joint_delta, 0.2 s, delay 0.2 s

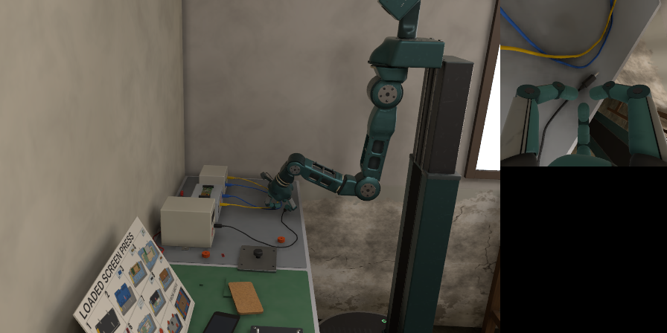R joints 1 -2 114 -17 -81 151, 394 -117 35, -14 -54 -83, -94 -18 28, 21, tips 0 -18 137, 16 9 137, -16 9 137. Torso joints 668. Base. Camera 441 1624 791, 5 -94 -33, -100 -6 3

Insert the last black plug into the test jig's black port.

R537482466517560479501t500500500i500500500m500500500 B500500500
